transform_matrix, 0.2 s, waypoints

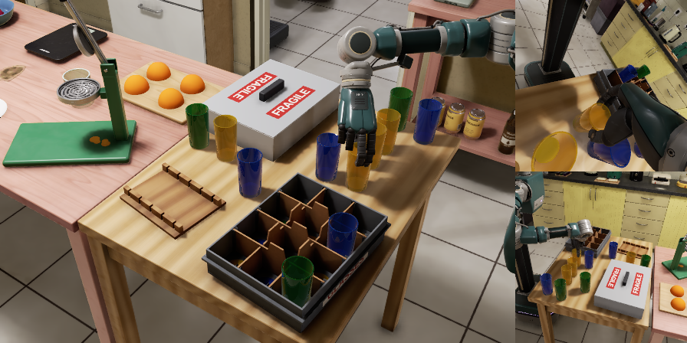R 423 -220 96, 0 -1 -100, -51 86 -1, 49, tips 15 14 125, 24 77 126, 6 77 126, -10 40 66, -21 39 59. Camera 130 726 832, 39 -67 -63, -87 -50 0
matrix: -0.863 -0.506 0.003 0.423 -0.506 0.863 -0.007 -0.220 0.001 -0.008 -1.000 0.096; gripper: 0.049; thumb: 0.015 0.014 0.125; index: 0.024 0.077 0.126; middle: 0.006 0.077 0.126; ring: -0.010 0.040 0.066; little: -0.021 0.039 0.059

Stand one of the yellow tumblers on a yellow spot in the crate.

matrix: -0.863 -0.506 0.003 0.424 -0.506 0.863 -0.007 -0.220 0.001 -0.008 -1.000 0.096; gripper: 0.032; thumb: 0.016 0.024 0.124; index: 0.023 0.073 0.126; middle: 0.006 0.073 0.125; ring: -0.010 0.040 0.063; little: -0.020 0.040 0.057
